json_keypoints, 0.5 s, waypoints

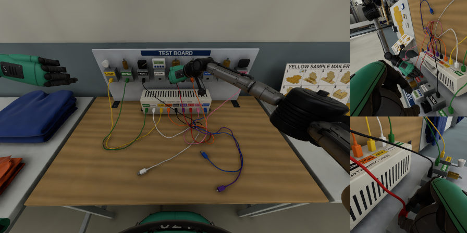R 716 -7 210, 82 1 -58, -15 97 -19, 2, tips 18 36 123, 16 60 125, 6 45 63, -10 42 56, -22 41 51. L 490 358 350, 83 -27 -49, 34 94 6, 12, tips 16 -28 124, 15 -65 126, 6 -43 74, -10 -40 66, -21 -39 59. Base. Head 0 43. Camera 107 0 567, 69 0 -73, 0 -100 0
{"right": {"points": [618.1, -8.4, 279.5, 717.8, -17.6, 212.5, 714.6, 3.6, 208.4], "thumb": [18.0, 35.6, 123.4], "index": [15.8, 59.6, 124.7], "middle": [6.2, 45.2, 62.6], "ring": [-9.8, 42.5, 55.8], "little": [-21.9, 41.5, 51.0]}, "left": {"points": [390.3, 389.5, 409.5, 495.1, 372.4, 351.3, 484.3, 342.8, 349.2], "thumb": [15.5, -27.7, 124.0], "index": [15.2, -65.5, 125.6], "middle": [6.5, -43.2, 74.1], "ring": [-9.9, -40.3, 66.2], "little": [-21.0, -39.2, 59.4]}, "base": [0.0, 0.0, 0.000], "head": [0.000, 0.752]}

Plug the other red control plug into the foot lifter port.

{"right": {"points": [628.0, -8.9, 276.5, 727.7, -17.7, 209.5, 724.9, 1.7, 205.8], "thumb": [15.9, 66.6, 108.4], "index": [22.7, 25.7, 105.7], "middle": [6.1, 44.7, 63.0], "ring": [-9.9, 42.7, 55.6], "little": [-21.6, 41.4, 51.1]}, "left": {"points": [392.1, 390.0, 408.7, 496.8, 372.9, 350.4, 485.9, 343.1, 348.3], "thumb": [15.9, -27.2, 124.0], "index": [15.9, -65.5, 125.6], "middle": [6.5, -43.3, 74.3], "ring": [-10.0, -40.9, 65.6], "little": [-21.6, -38.9, 59.8]}, "base": [0.1, 0.0, 0.000]}
